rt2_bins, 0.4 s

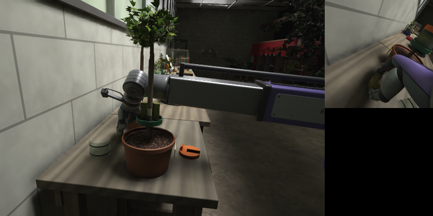R 840 7 889, 19 9 -98, 41 -91 0, 42, tips 15 13 122, 24 65 123, 6 75 123, -9 31 78, -18 32 70. Base. Camera 507 596 1180, 27 -92 -29, -95 -30 5

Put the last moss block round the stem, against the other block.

0 128 128 136 128 128 128 195 128 134 128 127 124 128 128 124 128 128 127 124 130 127 123 128 128 128
